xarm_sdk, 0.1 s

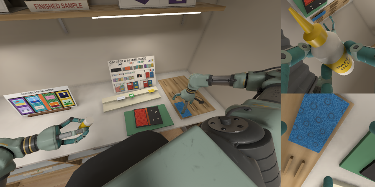R 298 -510 97, 0 1 -100, 25 97 1, 131, tips 0 -74 147, 64 36 146, -64 37 146. L 358 106 257, 4 -94 -34, 99 0 12, 35, tips 0 34 146, 18 -11 144, -17 -13 144. Base. Head -29 49. Camera 92 -39 685, 58 -31 -75, -48 -88 0
right.set_servo_cartesian([297.6, -510.0, 97.2, 179.6, 0.0, 165.5])
right.set_gripper_position(784)
right.move_thumb(0.0, -73.6, 146.8)
right.move_index(63.7, 36.5, 146.4)
right.move_middle(-63.7, 36.6, 146.1)
left.set_servo_cartesian([358.3, 105.9, 256.7, 161.2, 68.8, 72.4])
left.set_gripper_position(207)
left.move_thumb(0.0, 33.7, 145.7)
left.move_index(18.3, -10.7, 144.3)
left.move_middle(-16.8, -12.7, 144.2)
base.move(0.0, 0.0, 0.0)
head.move(-28.5, 48.7)

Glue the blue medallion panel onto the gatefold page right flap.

right.set_servo_cartesian([293.3, -523.1, 81.5, 180.2, 0.2, 165.8])
right.set_gripper_position(785)
right.move_thumb(0.0, -73.9, 146.0)
right.move_index(64.1, 36.3, 146.4)
right.move_middle(-63.8, 36.7, 146.1)
left.set_servo_cartesian([358.5, 106.1, 256.9, 161.2, 68.8, 72.4])
left.set_gripper_position(118)
left.move_thumb(0.0, 4.4, 133.2)
left.move_index(14.0, 5.3, 138.8)
left.move_middle(-10.4, 8.0, 135.8)
